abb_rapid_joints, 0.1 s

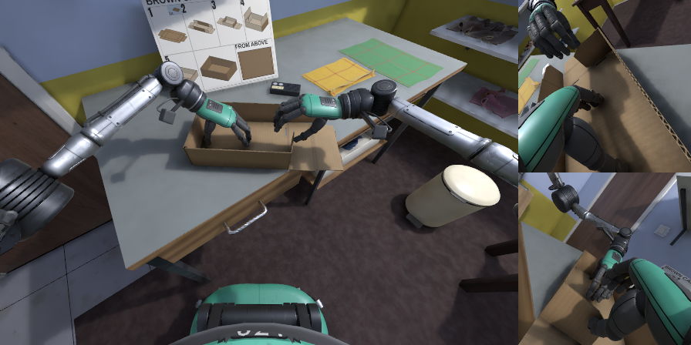R joints 69 48 -67 82 143 -58 -85, 539 -77 859, 1 60 -80, 2 80 60, 55, tips 15 12 124, 21 81 125, 4 82 125, -13 82 121, -27 85 109. L joints 67 33 -53 76 91 -77 -62, 565 96 795, 1 -3 -100, 3 100 -3, 96, tips 15 11 123, 21 -106 124, 4 -106 125, -13 -107 121, -28 -104 102. Torso joints 181. Base. Head 0 44. Camera 166 0 1217, 56 0 -83, 0 -100 0
T_ROB_R: MoveAbsJ [69.4,48.0,-66.9,82.0,143.3,-58.3,-85.5], vmax, fine, tool0;
T_ROB_R: g_MoveTo 55.1;
T_ROB_R: Set_thumb [15.3,11.6,123.9];
T_ROB_R: Set_index [21.0,81.5,125.5];
T_ROB_R: Set_middle [3.6,81.9,125.3];
T_ROB_R: Set_ring [-12.5,82.0,121.5];
T_ROB_R: Set_little [-27.5,84.7,109.2];
T_ROB_L: MoveAbsJ [67.0,32.6,-53.5,76.0,91.5,-76.9,-61.9], vmax, fine, tool0;
T_ROB_L: g_MoveTo 96.0;
T_ROB_L: Set_thumb [15.2,11.4,122.5];
T_ROB_L: Set_index [20.8,-105.8,124.1];
T_ROB_L: Set_middle [4.0,-106.3,125.1];
T_ROB_L: Set_ring [-12.6,-106.7,121.3];
T_ROB_L: Set_little [-28.0,-104.4,102.2];
Set_torso [181.5];
Set_base [0.0,0.0,0.0];
Set_head [0.0,44.0];

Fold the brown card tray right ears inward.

T_ROB_R: MoveAbsJ [69.3,49.4,-66.1,82.5,143.6,-58.8,-85.1], vmax, fine, tool0;
T_ROB_R: g_MoveTo 55.2;
T_ROB_R: Set_thumb [15.4,11.5,123.9];
T_ROB_R: Set_index [21.0,80.8,125.5];
T_ROB_R: Set_middle [3.6,82.1,125.4];
T_ROB_R: Set_ring [-12.5,81.4,121.5];
T_ROB_L: MoveAbsJ [66.8,32.4,-53.8,75.5,91.2,-76.9,-62.0], vmax, fine, tool0;
T_ROB_L: g_MoveTo 87.0;
T_ROB_L: Set_thumb [17.1,8.4,122.7];
T_ROB_L: Set_index [20.8,-106.7,123.5];
T_ROB_L: Set_middle [4.8,-102.0,127.1];
T_ROB_L: Set_ring [-12.5,-106.3,121.3];
T_ROB_L: Set_little [-28.2,-104.3,102.2];
